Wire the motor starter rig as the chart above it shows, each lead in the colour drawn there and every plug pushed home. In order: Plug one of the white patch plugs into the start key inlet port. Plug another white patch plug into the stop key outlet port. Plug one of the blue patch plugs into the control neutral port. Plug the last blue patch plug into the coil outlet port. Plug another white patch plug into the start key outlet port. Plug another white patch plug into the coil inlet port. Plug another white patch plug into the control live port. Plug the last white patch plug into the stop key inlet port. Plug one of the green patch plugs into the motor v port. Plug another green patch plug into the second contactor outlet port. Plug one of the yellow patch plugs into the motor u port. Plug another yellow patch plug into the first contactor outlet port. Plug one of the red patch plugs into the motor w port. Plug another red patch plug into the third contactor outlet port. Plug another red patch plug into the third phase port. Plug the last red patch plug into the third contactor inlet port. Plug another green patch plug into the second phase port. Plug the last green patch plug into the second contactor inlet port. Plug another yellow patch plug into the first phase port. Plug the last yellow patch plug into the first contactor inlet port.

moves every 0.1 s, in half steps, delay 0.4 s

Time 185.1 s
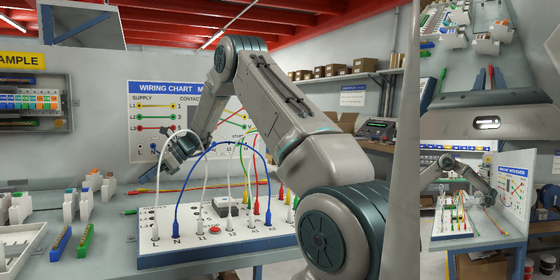C508 R443565445421558478473500596019e514482390

R479530495500502500500
R485530496500502500500
R491522497
R498514498
R500512502
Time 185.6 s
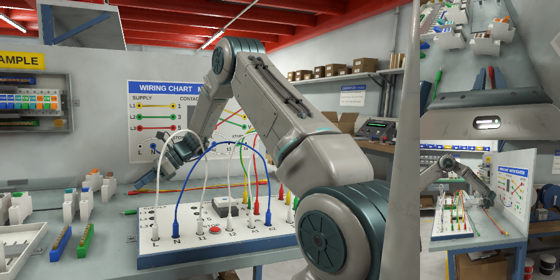C508 R440569443420557480476500597019e512483390

hold
hold
hold
hold
R500502500500500500482
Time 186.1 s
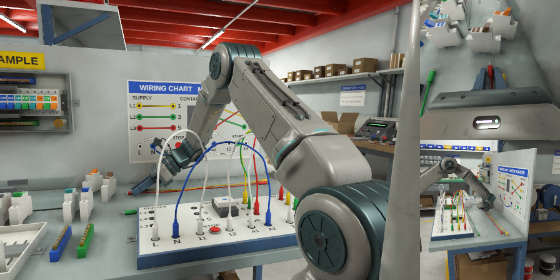C508 R438574443420557480476500597019e511485392

hold
hold
hold
hold
R500492500
R501482496500500498500
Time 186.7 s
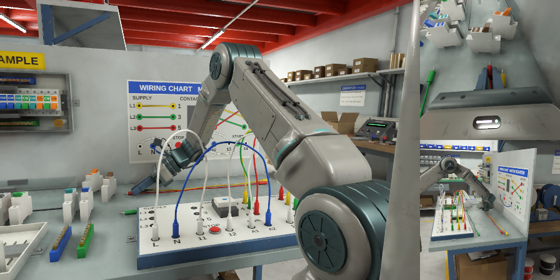C508 R438574443420557481476500597010e511485392

R505474481502500488500
R513472464506502475500
R518470447510502462500
R526470435511502452500
R531472424511502444500
R533472416513502439500
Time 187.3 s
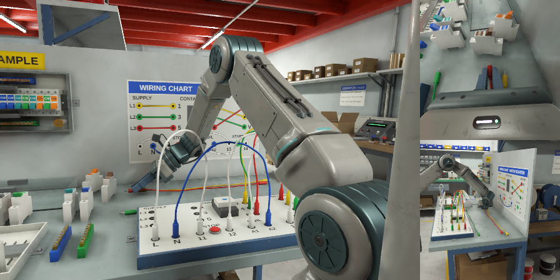C508 R439570441423562481477500597010e511482389

R537474411513500437500
R541476411513500437500
R542478408512502435500
R544480406514502433500
R544486408514502431500
